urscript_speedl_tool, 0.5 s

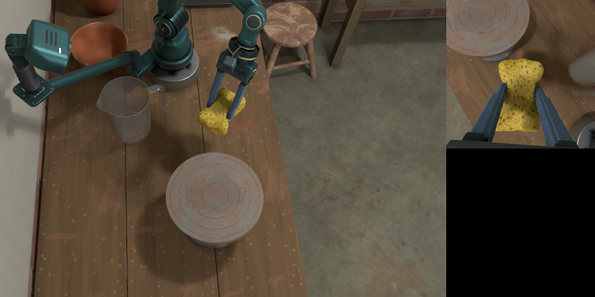R 55 976 654, -25 89 -39, -84 -1 54, 45. Camera 1141, 5 87 49, 100 -6 0

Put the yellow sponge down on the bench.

speedl(in_tool([-0.051, 0.011, 0.046, -0.06, 0.01, 0.14]), a=5)
rq_move(122)
